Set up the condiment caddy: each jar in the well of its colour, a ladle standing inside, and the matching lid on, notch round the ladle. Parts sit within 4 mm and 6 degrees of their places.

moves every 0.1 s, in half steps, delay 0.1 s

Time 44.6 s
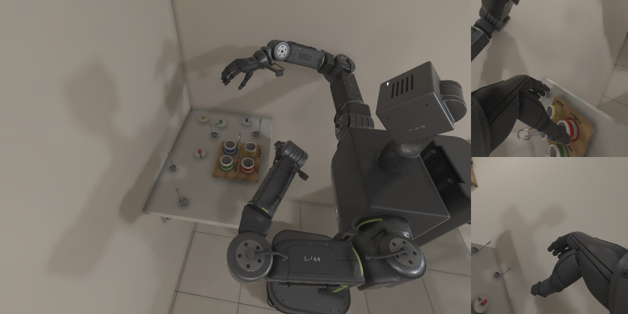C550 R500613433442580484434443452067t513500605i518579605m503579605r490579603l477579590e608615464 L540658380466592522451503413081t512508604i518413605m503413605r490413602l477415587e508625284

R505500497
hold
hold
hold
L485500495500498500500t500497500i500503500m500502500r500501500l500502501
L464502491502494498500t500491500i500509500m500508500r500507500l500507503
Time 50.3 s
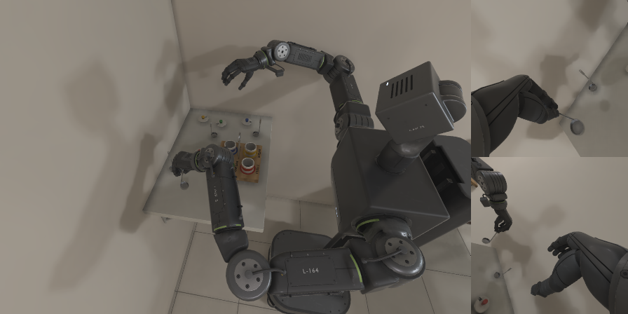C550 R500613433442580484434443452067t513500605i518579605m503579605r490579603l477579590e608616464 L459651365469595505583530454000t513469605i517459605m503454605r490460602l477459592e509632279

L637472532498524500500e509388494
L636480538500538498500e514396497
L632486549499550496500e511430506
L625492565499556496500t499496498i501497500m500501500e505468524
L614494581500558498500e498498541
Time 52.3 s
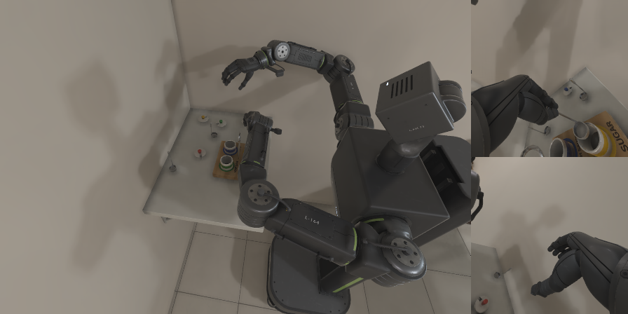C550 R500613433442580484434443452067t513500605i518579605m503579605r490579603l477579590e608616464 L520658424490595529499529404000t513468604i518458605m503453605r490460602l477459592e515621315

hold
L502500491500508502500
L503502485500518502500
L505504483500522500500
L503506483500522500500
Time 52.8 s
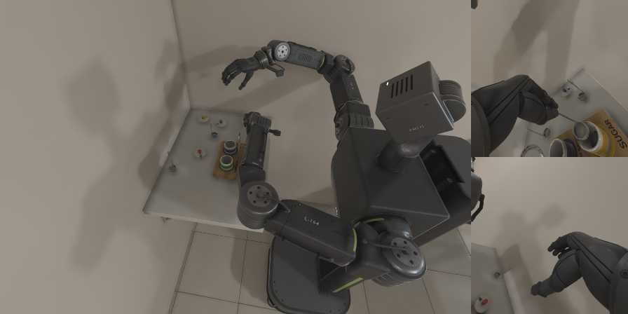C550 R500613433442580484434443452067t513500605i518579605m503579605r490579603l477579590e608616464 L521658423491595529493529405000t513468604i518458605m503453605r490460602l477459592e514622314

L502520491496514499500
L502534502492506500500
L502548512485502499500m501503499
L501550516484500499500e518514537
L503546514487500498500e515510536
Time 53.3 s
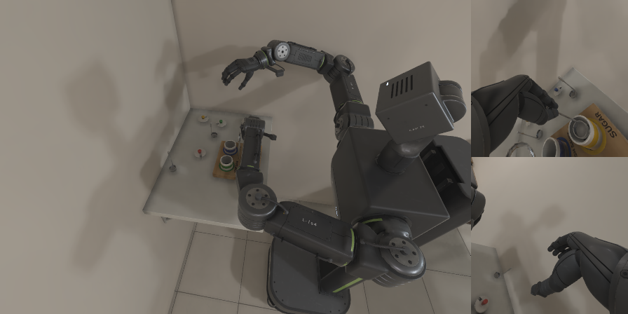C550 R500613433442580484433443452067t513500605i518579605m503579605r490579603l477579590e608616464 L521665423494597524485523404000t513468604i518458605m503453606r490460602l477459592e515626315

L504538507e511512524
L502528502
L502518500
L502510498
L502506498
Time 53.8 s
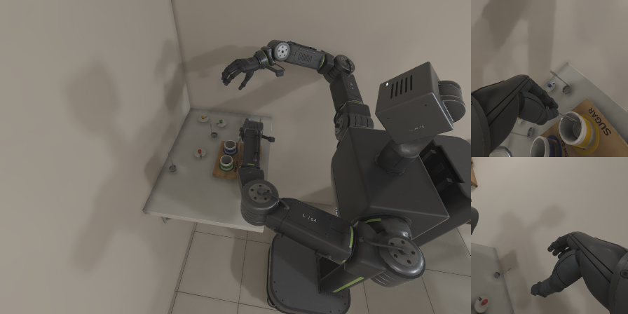C550 R500613433442580484433443452067t513500605i518579605m503579605r490579603l477579590e608616464 L521673425495598520485519403000t513468604i518458605m504453606r490460602l477459592e517629319

hold
hold
hold
Lt500501500i500499500m500499500
hold
Lm500499500
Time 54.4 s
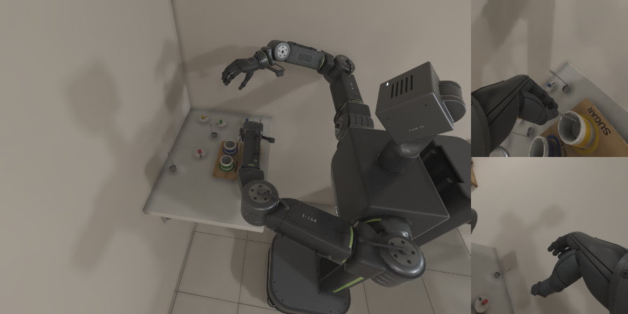C550 R500613433442580484434443452067t513500605i518579605m503579605r490579603l477579590e608616464 L521673425495598520485519403001t513469604i518459605m504452606r490460602l477459592e517629320

Lt500501500i500499501m500499500
Lt500502500i500499500
Lt499502500i500499500m500499500
Lt499503500m500499500
Li500499500
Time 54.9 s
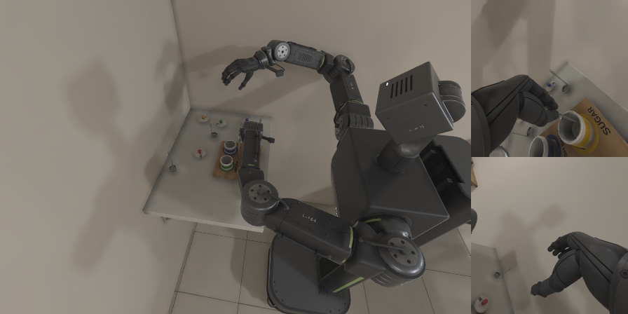C550 R500613433442580484434443452067t513500605i518579605m503579605r490579603l477579590e608616464 L521673425495598520485519403004t512471604i518459605m504451606r490460602l477459592e517629319

Lm500499500
Li500499500
Lm500499500
Li500499500m500499500
hold
Lt501497500i500501500m500504499r500498500l500497500
L500498500t501495500m500506499
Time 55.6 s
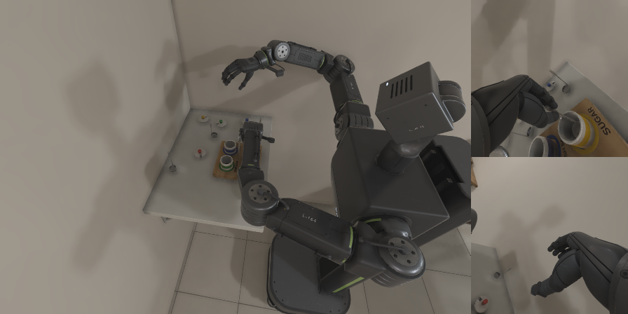C550 R500613433442580484434443452067t513500605i518579605m503579605r490579603l477579590e608616464 L521673425495598520485519403007t512473604i518457605m503449606r490460602l477459592e517629320

L498496500t501495500m500506499
L498496500t501495500m500505500
Lt500497499m500501499r500502500l500502500
hold
hold
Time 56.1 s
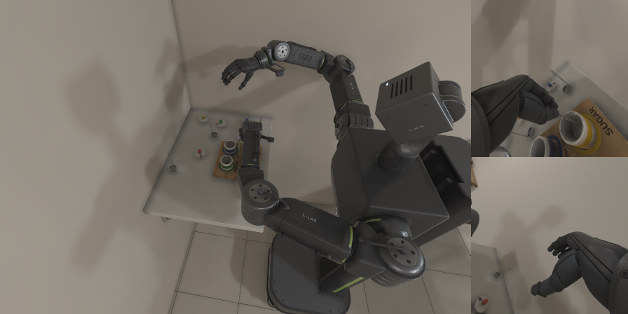C550 R500613433442580484434443452067t513500605i518579605m503579605r490579603l477579590e608616464 L520673426495598520485519403001t513469604i518458605m503453606r490459602l477457592e517629320

Lt499497499i500502499m500503499r500502500l500502500
Li500502500
hold
hold
hold
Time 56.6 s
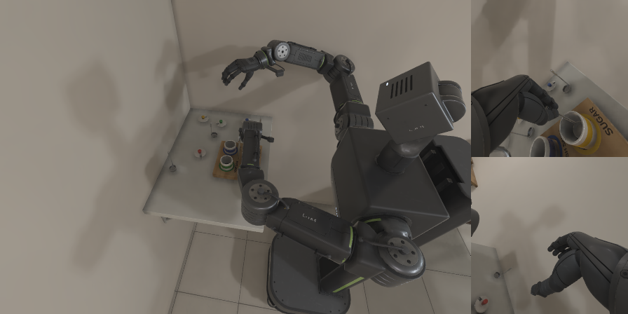C550 R500613433442580484434443452067t513500605i518579605m503579605r490579603l477579590e608616464 L520673426495598520485519403000t513469604i518459605m503454605r490462602l477460592e517629320

hold
L503496495498508500500
L505494495498518498500
L505496495498524498500
L505496495498524498500
L505500497498516498500
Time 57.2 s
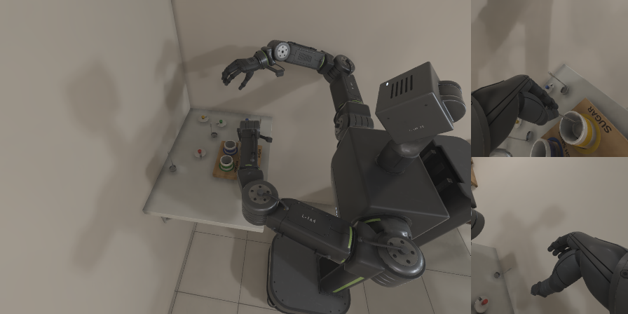C550 R500613433442580484434443452067t513500605i518579605m503579605r490579603l477579590e608616464 L521672425497598519477518404000t513469604i518459605m503454605r490462602l477460592e517631321

hold
L504502497
L502502498
L502502498
hold
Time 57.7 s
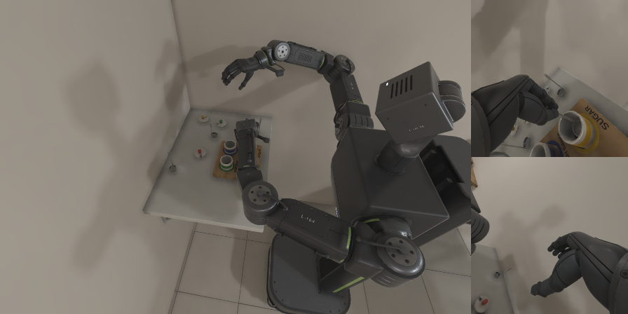C550 R500613433442580484434443452067t513500605i518579605m503579605r490579603l477579590e608616464 L521673425499598518471517406000t513469604i518459605m503454605r490462602l477460592e518633322

hold
Lt499501500i500499500m500499500
Lt500501500
hold
Lt500501500i500499501m500499500
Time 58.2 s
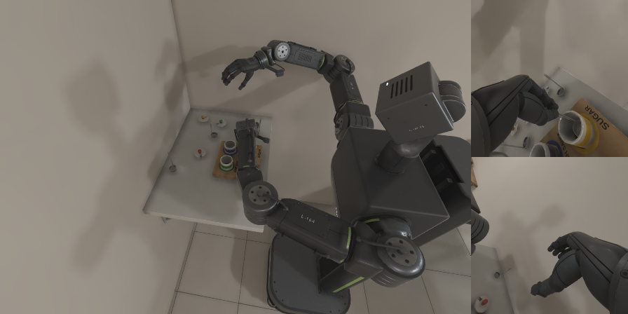C550 R500613433442580484434443452067t513500605i518579605m503579605r490579603l477579590e608616464 L521673425499598518471517406001t512470604i518461605m503453606r490462602l477460592e518633322

Lt499501500
Lt499502500
Lm500499500
Lt499502500i500499500
Lt499502500
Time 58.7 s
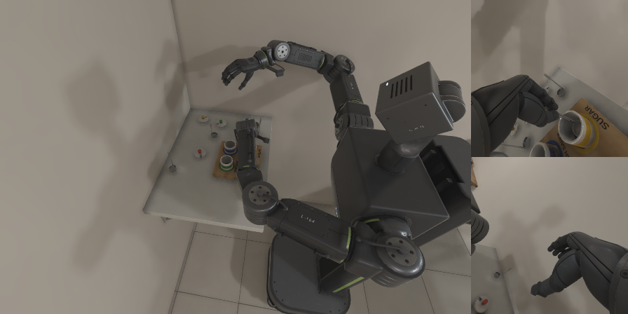C550 R500613433442580484434443452067t513500605i518579605m503579605r490579603l477579590e608616464 L521673425499598518471517406004t511472604i518460605m503451606r490462602l477460592e518633322

Lm500499500
Li500499500
Lt500501500
Li500499500m500499500
R502500498t500503500i500497500m500497500r500498500l500493502 Lt502498500i500491501m500498500r500491501l499495500
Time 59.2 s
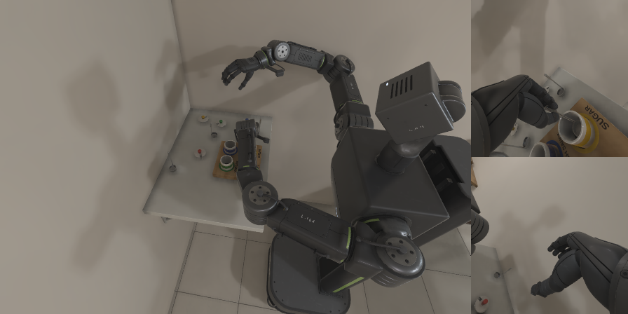C550 R500613433442580484434443452067t513500605i518579605m503579605r490579603l477579590e608616464 L521673425499598518471517406008t511475604i518458605m503450606r490462602l477460592e518633322

R496512501t500508500i500491500m500492500r500493500l500490502 Lt502504500i500489500m500493500r499483501l500481500
R487528507502500498500t500512500i500488500m500488500r500489500 Lt502509500i500486500m500489499r499479501l499478500
R471556518504500491500t500512500i500488500m500488500r500489500l500495500 L501496496i500486500m500490500r500487500l500487500
R454580527507502482500t500509500i500495500m500495500r500494500l500496500 L502492498r501492499l501492499
R444600534510504478500t500503500i500496500m500495500r500495500l500496500 L502482498t500502500r501496499
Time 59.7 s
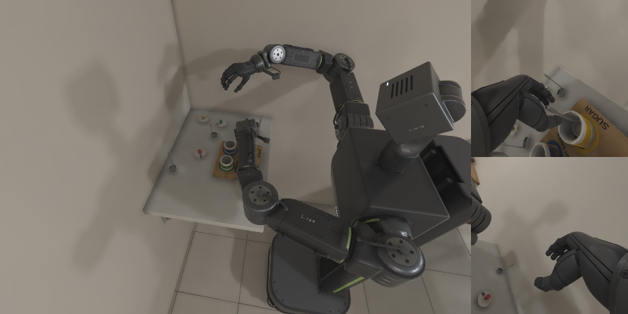C550 R496620435445582485432446451041t513512605i518565605m503566605r490567603l477568592e607614464 L521673425499598518471517406030t513482604i518441605m503439605r489441603l476440592e518633322

R438608537513504473500t500503500 L503466493
R436612537513504471500i500497500m500498500 L505440475502500502500
R436612537515504471500t500501500i500499500 L507422452504500501500e474454450
R436612535515504471500e394492480 L509424414509498502500
R438612535513504473500 L511438384511498504500
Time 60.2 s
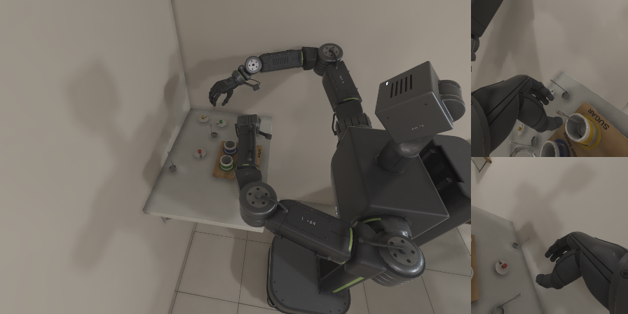C550 R483645445464593494421466449034t513516605i518562605m503563605r490564603l477565592e592603461 L522662420498598520471519406033t513483604i518438605m503438606r490438602l477436591e516628318

R445606529511504475500 L515452362513498505500
R456596525509504482500 L516458356513498505500
R474572515506504489500 L518462356511498504500e488482349
R489550508 L519462358511498504500
R500524502 L520462357511498504500
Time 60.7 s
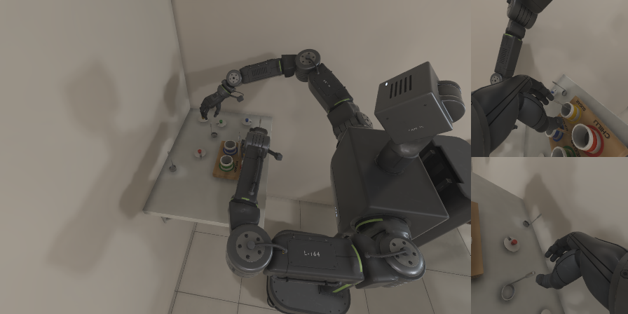C550 R473666451479598500415482450034t513516605i518562605m503563605r490564603l477565592e573607457 L524652391493595530472527408033t513483604i518438605m503438606r490438602l477436591e508622287

R502508500 L519462358513498504500
L517466368511498504500
L513470383e541502378
L511478412502500502500e536500413
L507486442e527496442
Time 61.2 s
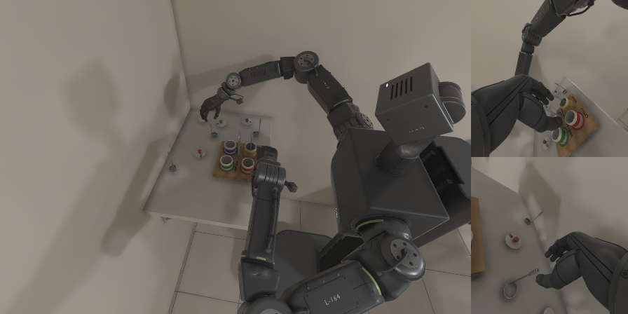C550 R473668451479598501415482450034t513516605i518562605m503563605r490564603l477565592e572609457 L527644363490592538473534410033t513483604i518438605m503438606r490438602l477436591e514621256

L504494471
hold
L503498495500500500500
hold
hold
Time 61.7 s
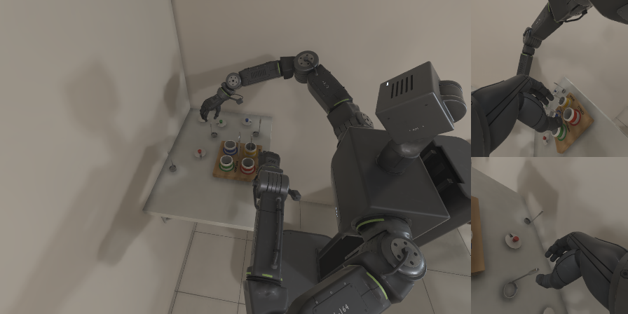C550 R473668451479598501415482450034t513516605i518562605m503563605r490564603l477565592e571608457 L527643358490592538473534410033t513483604i518438605m503438606r490438602l477436591e518621248

hold
L502500498
R502496498
hold
L502500498
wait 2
R502510500502502500500t500505500i500495500m500495500r500494500l500496500
R502524500502504500500
R502536498t500505500i500495500m500495500r500494500l500496500
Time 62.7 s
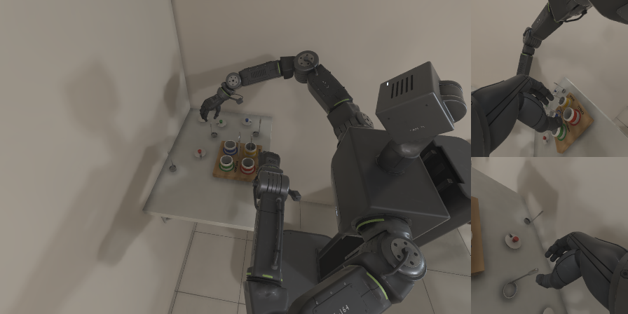C550 R473669451479598501415482450032t513517605i518561605m503562605r490562603l477564592e571608456 L527643358490592538473534410033t513483604i518438605m503438606r490438602l477436591e518621248

R502538498500504500500t500505500i500495500m500495500r500494500l500496500
R502530498t500505500i500495500m500495500r500494500l500496500 L502500500
R502520500t500505500i500495500m500495500r500494499l500495500
R502510500t499505500i500494500m500494500r500494499l500495500
Rt499505500i500494500m500494500r500494500l500495500
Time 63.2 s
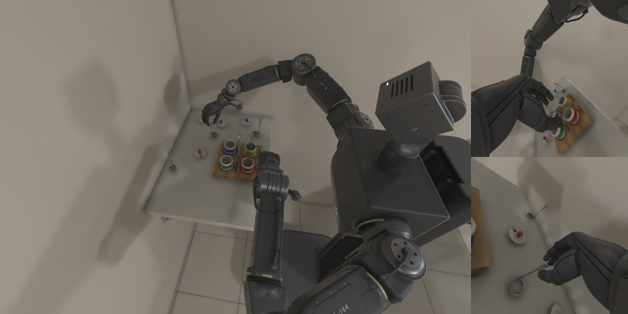C550 R473676452479598502414483452016t513525605i518553605m503553605r490552602l477557592e570611457 L527643358490592538473534410033t513483604i518438605m503438606r490438602l477436591e518621248

Rt500505500i500494500m500494500l500495500
Rt500506500i500494500m500494500r500495500l500495500
Rt500506500i500494500m500494500r500495500l500495500
Rt500504498i500497498m500499499r500495500l500491500
Rt501503498i499497498
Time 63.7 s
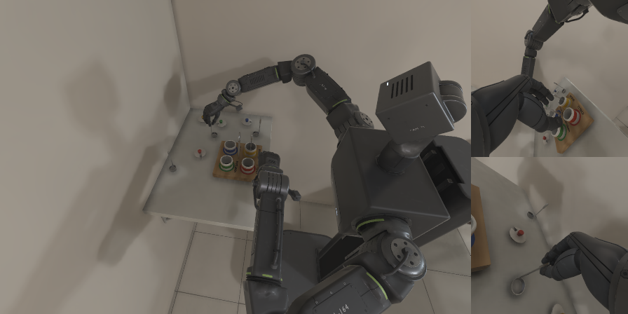C550 R473677452479598502414483452002t512531605i518547607m503544606r489544602l477549592e570612457 L527643358490592538473534410033t513483604i518438605m503438606r490438602l477436591e518621248

Rm500502499
hold
hold
R504480497
R503460495
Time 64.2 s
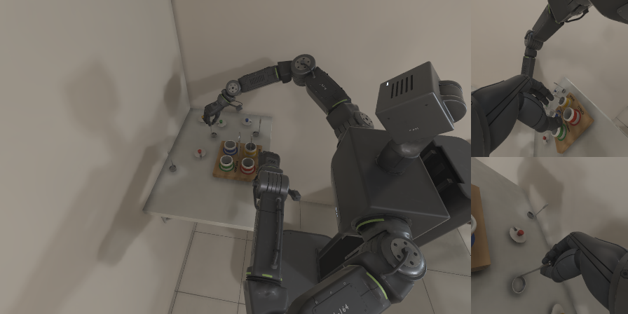C550 R472677452479598502414483452003t512531604i517546606m503545605r489541602l477542592e570612457 L527643358490592538473534410033t513483604i518438605m503438606r490438602l477436591e518621248

R502428491502496500500
R504404479500490500500
R504400448500484500500e504450487
R505412413500480500500
R506438385500476500500
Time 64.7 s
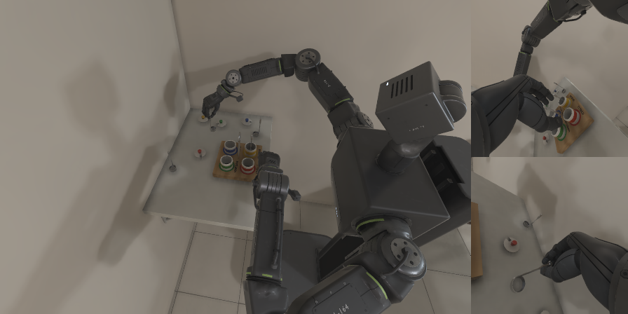C550 R473662448479598501416483448003t512531604i517546606m503545605r490541602l477542592e572605456 L527643358490592538473534410033t513483604i518438605m503438606r490438602l477436591e518621248

R507458370500476500500
R514472367500476500500
R529480368500476500500
R551486376500474500500
R573490386500474500500
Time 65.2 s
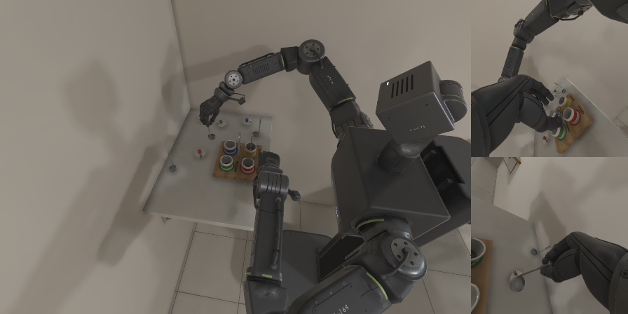C550 R475652421479598498427483434003t512531604i517546606m503545605r490541602l477542592e571596452 L527643358490592538473534410033t513483604i518438605m503438606r490438602l477436591e518621248

R595494406498474500500
R614500426498476498500
R627506442498476498500
R629510452500476498500
R620516458500480498500
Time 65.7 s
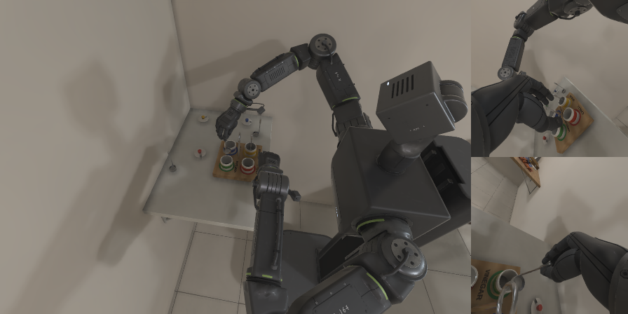C550 R495652401480598495440483421003t512531604i517546606m503545605r490541602l477542592e581592454 L527643358490592538473534410033t513483604i518438605m503438606r490438602l477436591e518621248

R603520463500486498500
R570526472
R539526480
R516520489500498498500
hold
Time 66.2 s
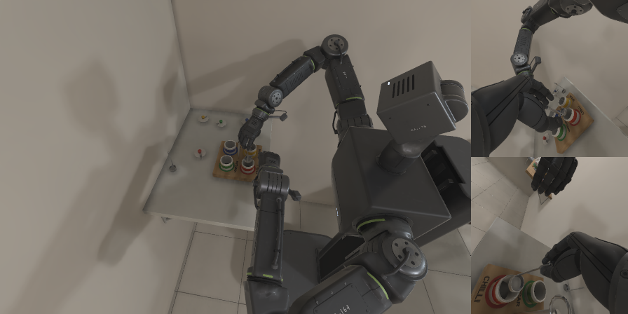C550 R514656394480598493448483416003t512531604i517546606m503545605r490541602l477542592e591594457 L527643358490592538473534410033t513483604i518438605m503438606r490438602l477436591e518621248

hold
hold
hold
R501500504500502500500
R499502506500504500500
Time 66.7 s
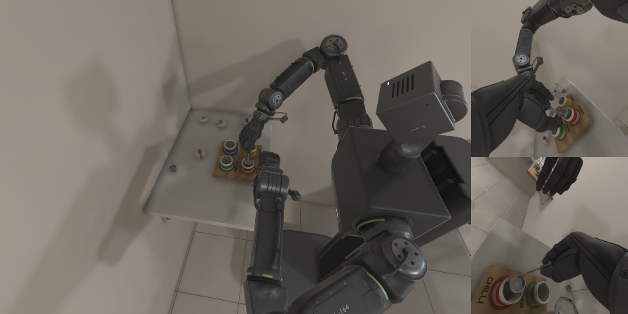C550 R515658393481598492449483416003t512531604i517546606m503545605r490541602l477542592e591595458 L527643358490592538473534410033t513483604i518438605m503438606r490438602l477436591e518621248

R498504509500506500500
R499506506500506502500
R502520502503504504500
R505538495505502505500
R506550491509500504500
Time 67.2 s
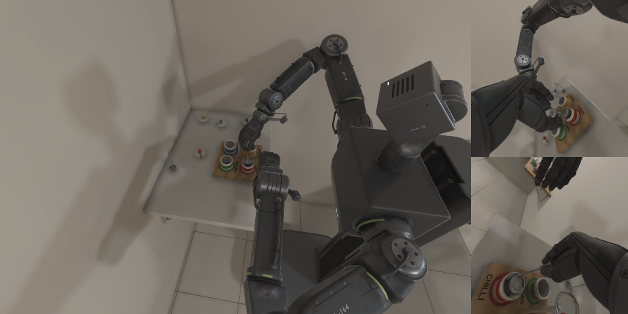C550 R514659395480598493446483418003t512531604i517546606m503545605r490541602l477542592e591594457 L527643358490592538473534410033t513483604i518438605m503438606r490438602l477436591e518621248

R507554486511500506500
R505548487
R506538489505500503500
R505526493
R504518497
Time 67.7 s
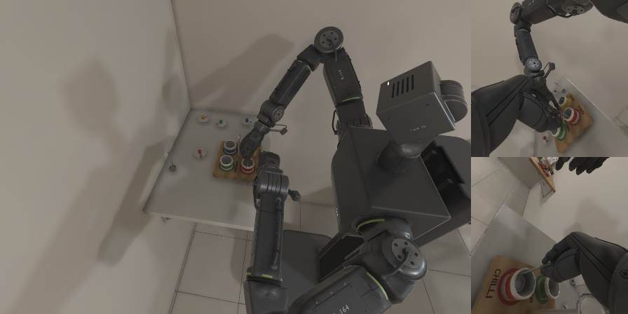C550 R515670393477597499446486417003t512531604i517546606m503546605r490541602l477542592e582584450 L527643358490592538473534410033t513483604i518438605m503438606r490438602l477436591e518621248

R504512499
R502506500
hold
R502500498
hold
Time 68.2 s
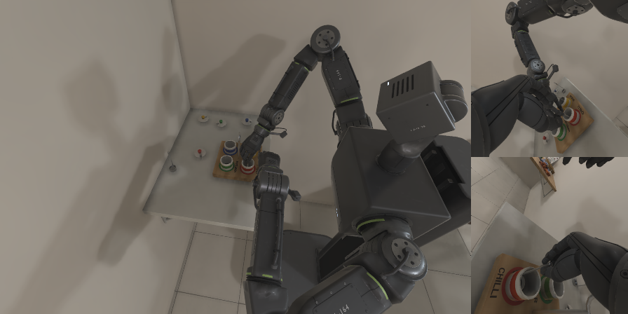C550 R515673393477597499446486417003t512531604i517546606m503546605r490541602l477542592e579582447 L527643358490592538473534410033t513483604i518438605m503438606r490438602l477436591e518621248

hold
R504496497500500502500
R504494497
R504494497501498504500
hold
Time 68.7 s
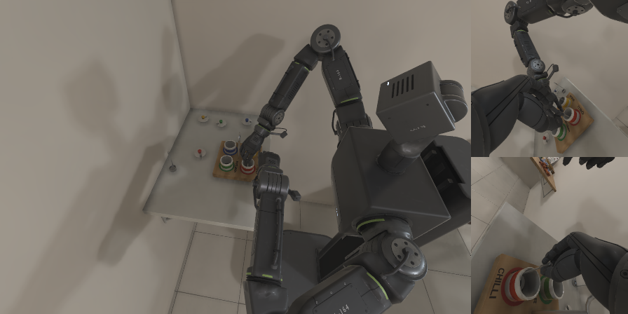C550 R515673393476597499446486417003t512531604i517546606m503545605r490541602l477542592e579581446 L527643358490592538473534410033t513483604i518438605m503438606r490438602l477436591e518621248

R502500500
R502502500
hold
R502502498
R502502498
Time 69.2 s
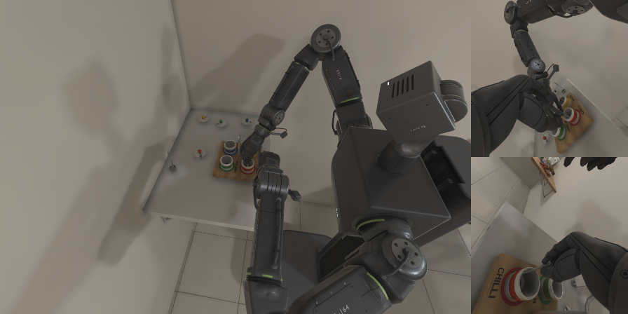C550 R515673393475597499447486416003t512531604i517546606m503546605r490541602l477542592e579581446 L527643358490592538473534410033t513483604i518438605m503438606r490438602l477436591e518621248

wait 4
R504500499
hold
hold
R502500500
hold
hold
Rt500499500i500501500m500501500
Rt501499500
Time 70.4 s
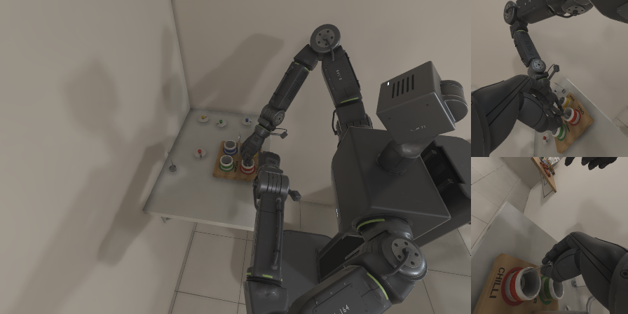C550 R515673393475597499447486416002t512531604i517546606m503546605r490541602l477542592e578581446 L527643358490592538473534410033t513483604i518438605m503438606r490438602l477436591e518621248

hold
Rt501499500i500501500m500501500
Rt500499500
Rt499498500m500501500
Rt499498500i500501500m500501500
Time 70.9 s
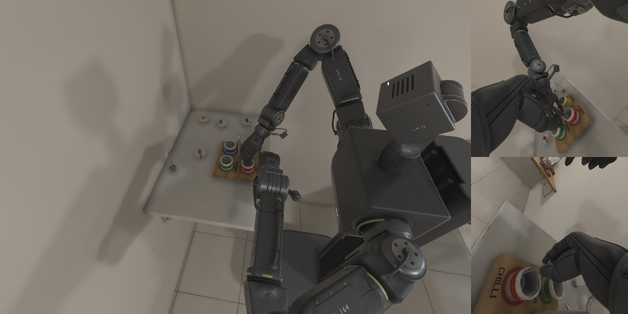C550 R515673393475597499447486416006t513529604i517548606m503547605r490541602l477542592e578581446 L527643358490592538473534410033t513483604i518438605m503438606r490438602l477436591e518621248

Rt499497500
Rt499497500i500501500m500501500
Ri500501500m500501500
Rt500499500m500502500
Ri500501500
hold
Ri500504499m500504500r500510500l499506500
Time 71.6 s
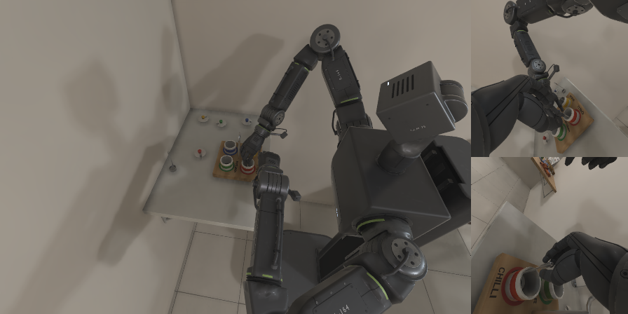C550 R515673393475597499447486416012t512525604i517550606m503550605r490541602l477542592e578581446 L527643358490592538473534410033t513483604i518438605m503438606r490438602l477436591e518621248

Rt501494500i500509499m500509500r499520501l500518500
Rt501491500i500512500m500512500r500516500l500521500
R502496500
R502494500r501506499l500507499
R502486498
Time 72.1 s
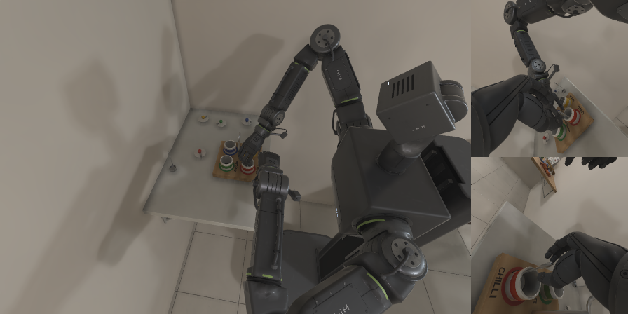C550 R515673393475597499447486416031t513518604i517561605m503561605r489558603l477562592e578581446 L527643358490592538473534410033t513483604i518438605m503438606r490438602l477436591e518621248

R505476495500502500500l500501500
R513458483500504500500
R522446477498510498500
R529448511490524500500
R531460555482540502500
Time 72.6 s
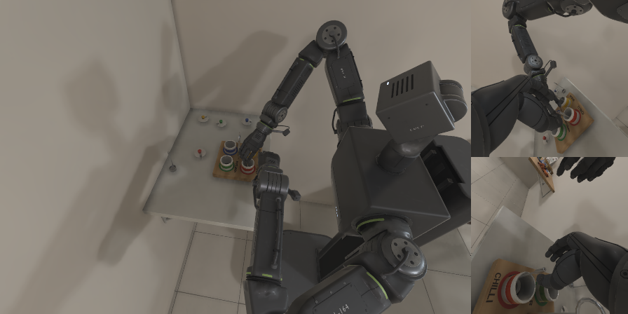C550 R517667391475597500445485418034t513516604i517563605m503563605r490563602l477565592e582577444 L527643358490592538473534410033t513483604i518438605m503438606r490438602l477436591e518621248

R531476592473550507500e619530544
R525488607468552513500
R522494612469554516500
R521498614472556514500
R521498616479558506500
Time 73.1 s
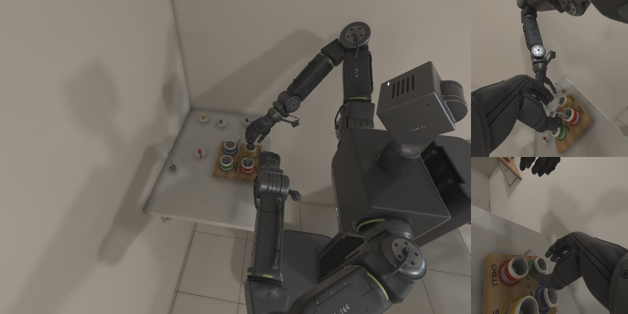C550 R522661409467594490422467446034t513516604i517563605m503563605r490563602l477565592e607583451 L527643358490592538473534410033t513483604i518438605m503438606r490438602l477436591e518621248

R524498620485560495500
R526500619490560482500
R525502615490558471500
R526504611489556467500
R526506609488554470500
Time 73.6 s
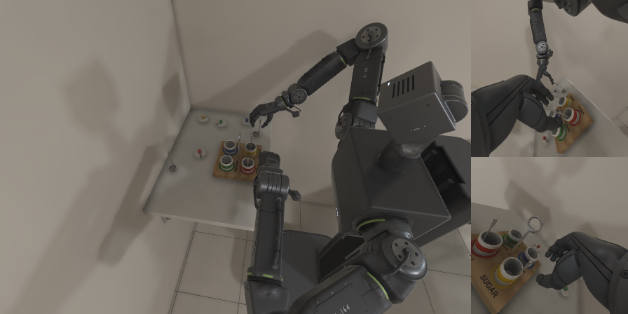C550 R527661434468595493406468489034t513516604i517563605m503563605r490563602l477565592e619580447 L527643358490592538473534410033t513483604i518438605m503438606r490438602l477436591e518621248

R527514605488548480500
R527522595489540488500
R522530567495526495500
R514530538
R507520515
